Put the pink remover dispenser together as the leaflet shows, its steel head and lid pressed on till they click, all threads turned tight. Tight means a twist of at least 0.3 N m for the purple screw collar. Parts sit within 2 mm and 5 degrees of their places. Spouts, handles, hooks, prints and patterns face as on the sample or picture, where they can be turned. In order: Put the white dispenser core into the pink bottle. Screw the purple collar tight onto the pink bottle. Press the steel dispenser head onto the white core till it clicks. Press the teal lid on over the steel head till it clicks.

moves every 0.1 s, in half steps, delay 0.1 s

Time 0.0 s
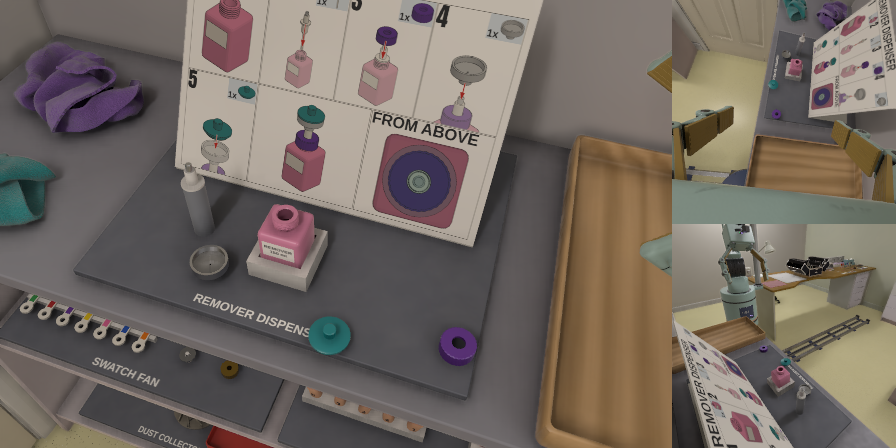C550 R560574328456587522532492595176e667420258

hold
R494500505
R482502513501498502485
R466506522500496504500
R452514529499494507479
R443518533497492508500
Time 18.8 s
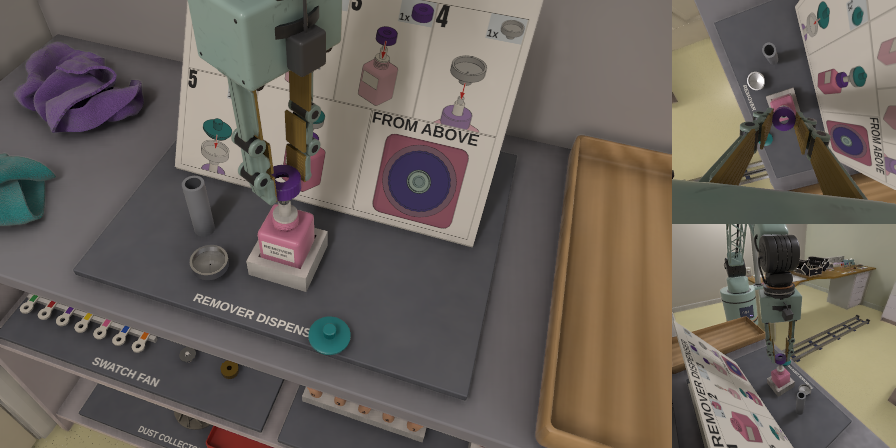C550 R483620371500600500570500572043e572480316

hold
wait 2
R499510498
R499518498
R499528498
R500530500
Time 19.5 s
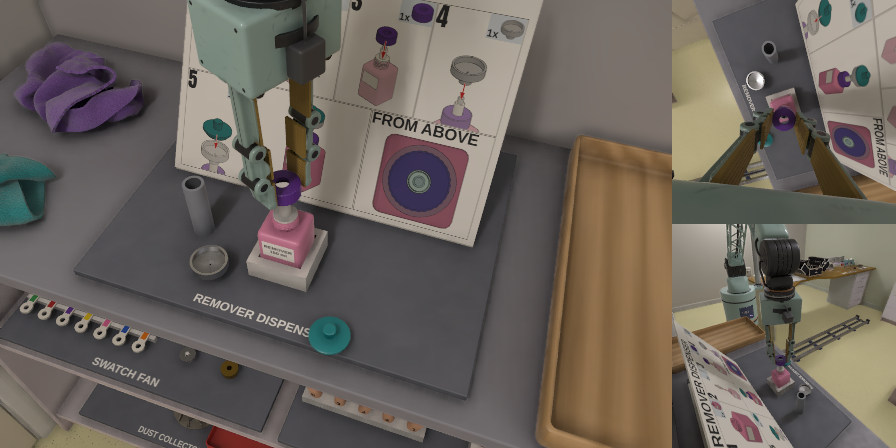C550 R483623370500600500570500572043e572481316

R500532500
R500530500
R500526500
R500526500
R500522500
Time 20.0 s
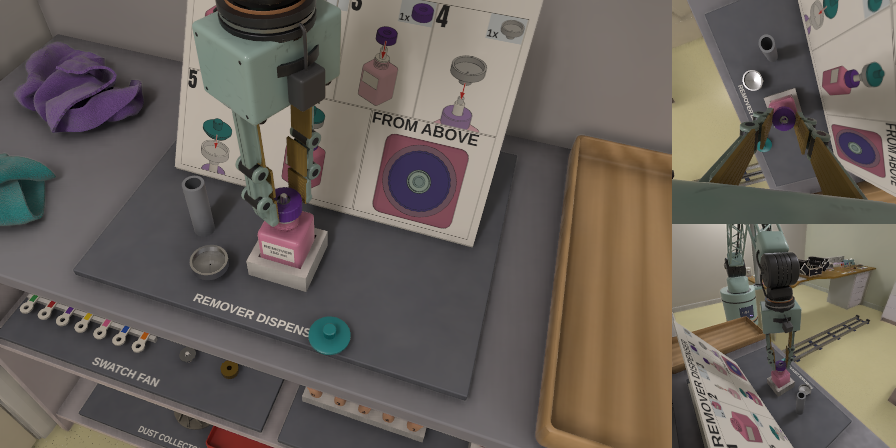C550 R483630370500600500570500572043e569485317

R500518500
hold
hold
R500508500500534500500
R500508500500568500500
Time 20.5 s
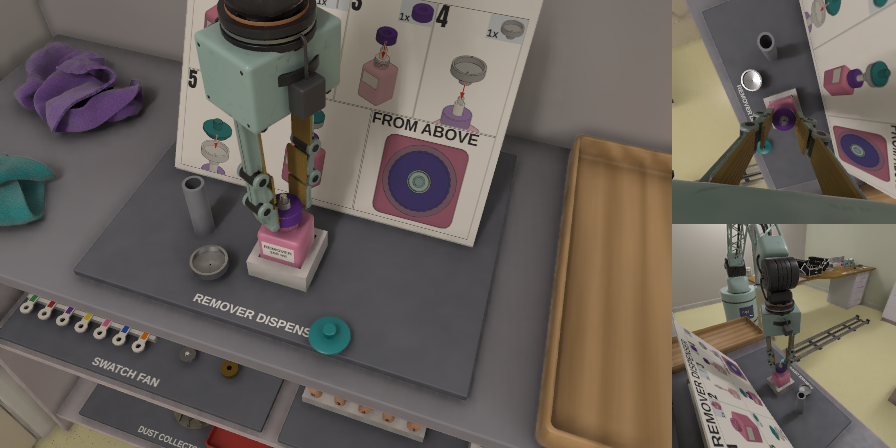C550 R483632370500600500571500571043e569486318

R500508500500586500500
R500508500499588498500
R500506500499588498500
R500506500500588500500
R502506499500588500500
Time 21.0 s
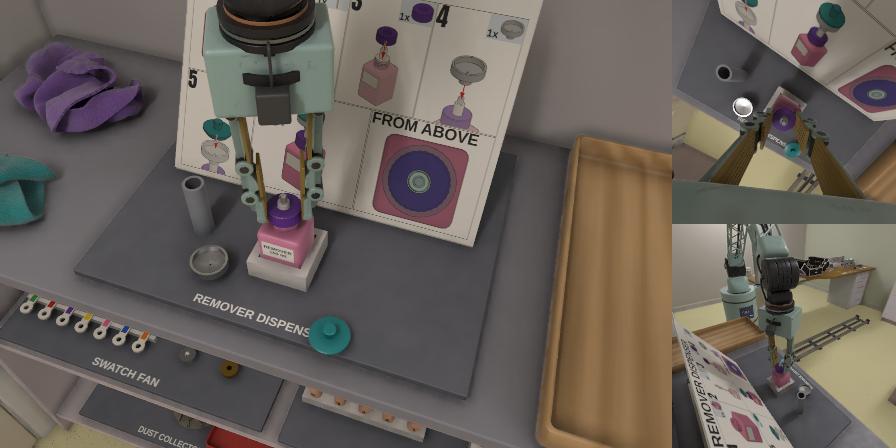C550 R483632370500600500600500503043e569486318

R500506500499588498500
R500504500499588498500
R500504500500588500500
R500504500500586500500
R500502500500588500500
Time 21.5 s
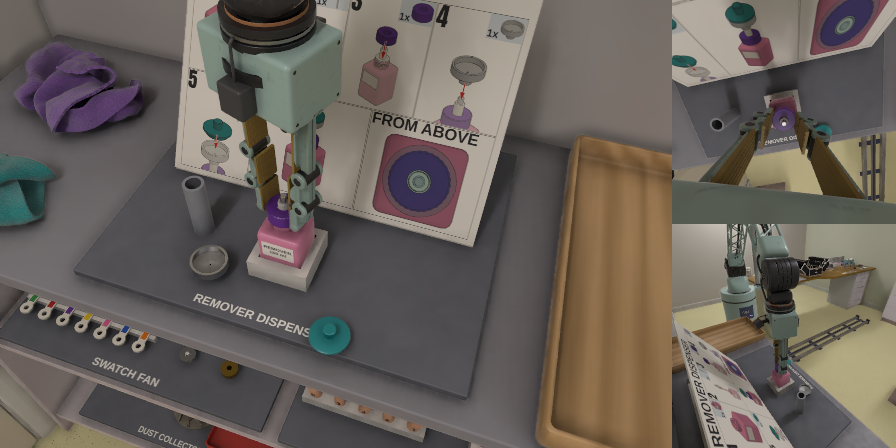C550 R483632370500600500568500427043e569486318

R500502500500588500500
R500502500500588500500
R500502500498586501500
R500502500498586501500
R500502500500586500500
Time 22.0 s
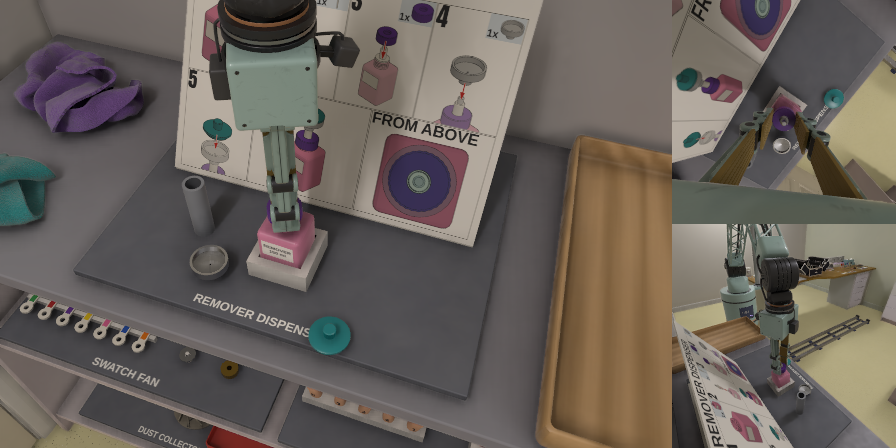C550 R483632370500600500505500400043e569486318

R499502498500586500500
R500502500500586500500
R500502500498586501500
R500502500498586501500
R500502500500586500500
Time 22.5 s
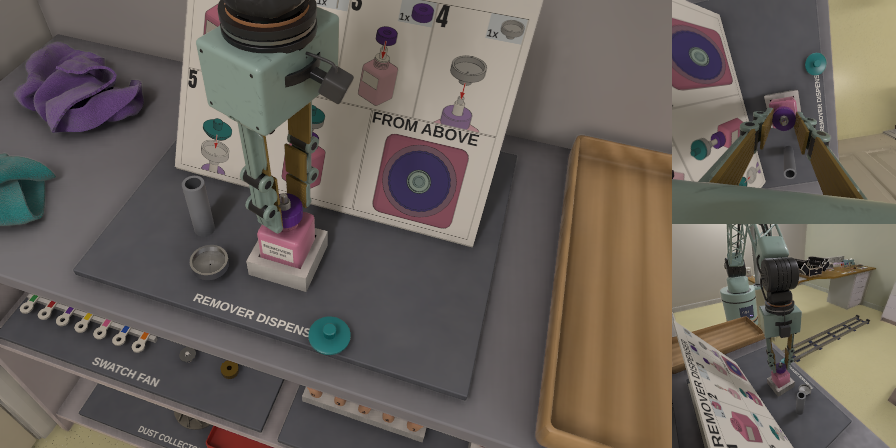C550 R483632370500600500428500430043e569486318

R500502500500588500500
R500502500500586500500
R500502500500586500500
R500502500500586500500
R500502500500586500500
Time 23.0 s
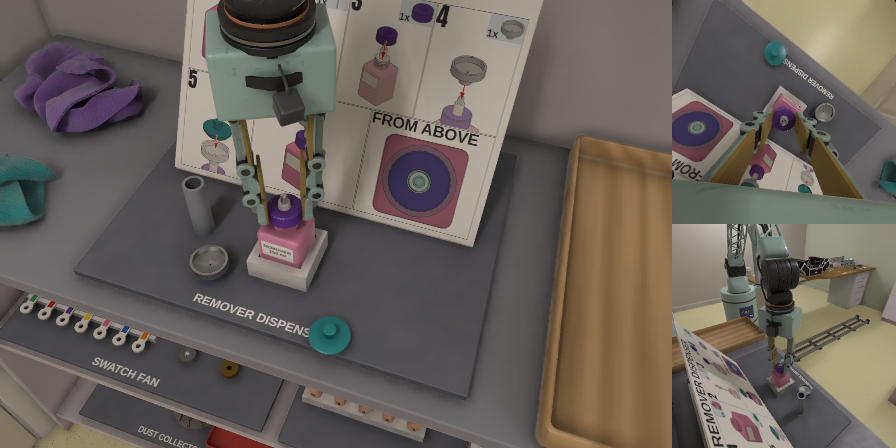C550 R483633370500600500400500493043e569486318

R500502500501586502500
R500502500500586500500
R500502500500588500500
R500502500500586500500
R500502500501586502500
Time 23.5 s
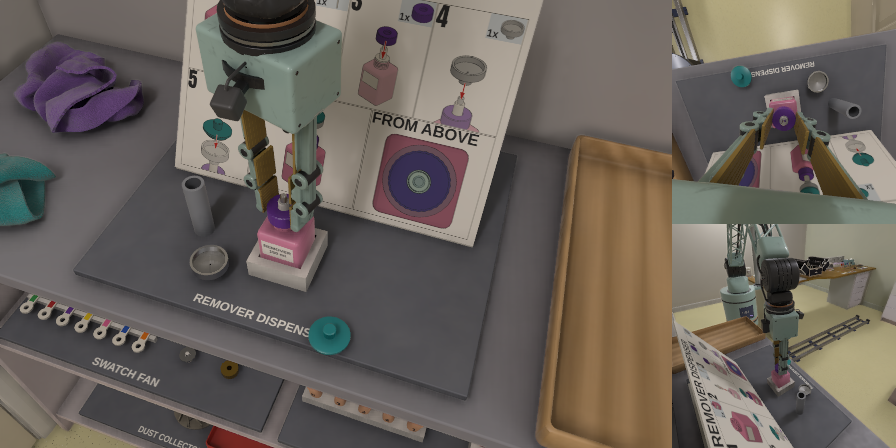C550 R483633370500600500424500565043e569486318

R500502500500586500500
R500502500500586500500
R500502500500586500500
R500502500500586500500
R500502500500586500500
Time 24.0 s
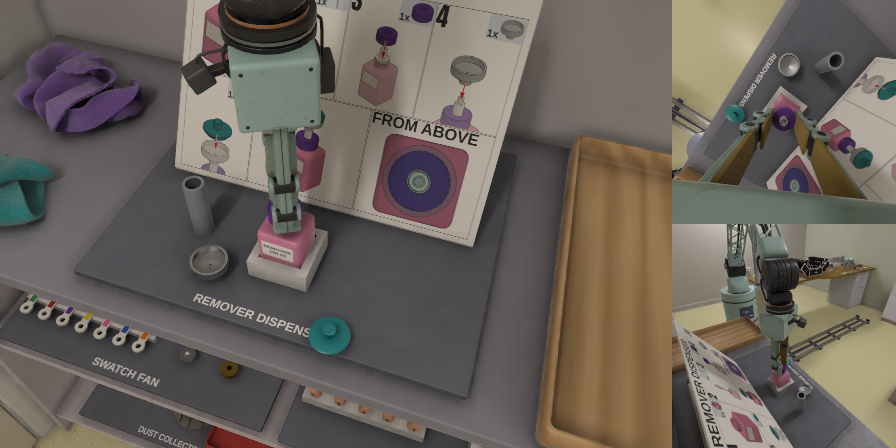C550 R483633370500600500498500600043e569486318

R500502500500576500500
R500502500500546500500
hold
hold
R500502500502500499512
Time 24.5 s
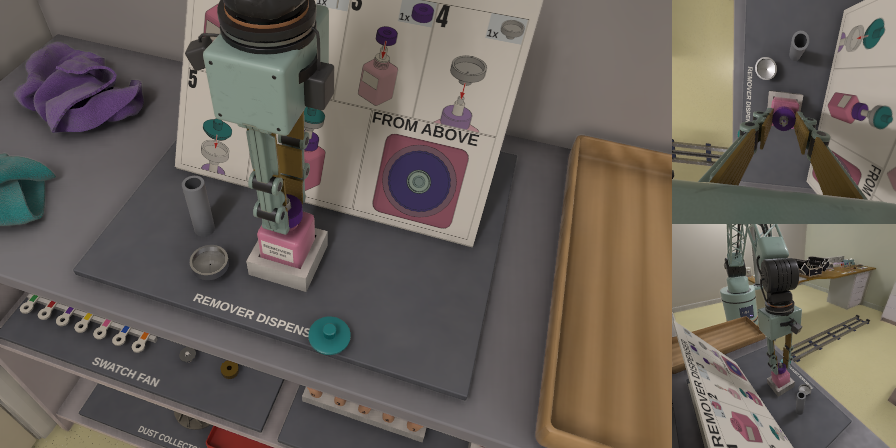C550 R483633370500600500533500594043e569486318

hold
hold
hold
R500498500500498500500
R500498500500474500500
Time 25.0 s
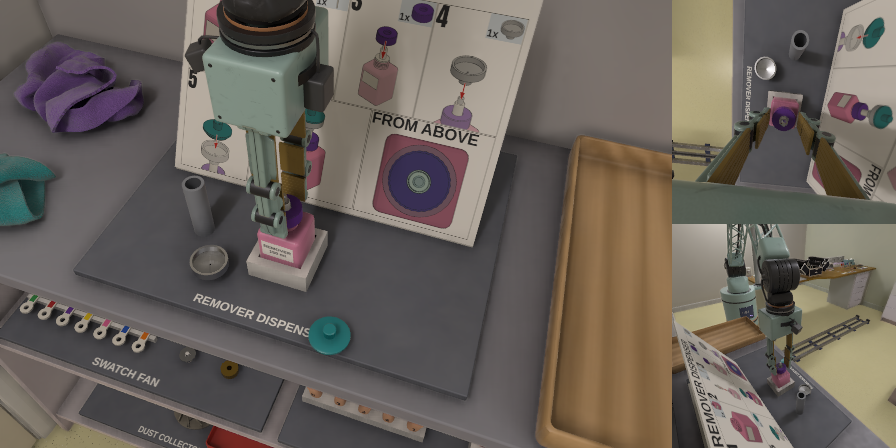C550 R483633370500600501533499594055e568486317

R500500500500442500500
R500500500500420500500
R500500500500414500500
R500500500500414500500
R500500500500412500500
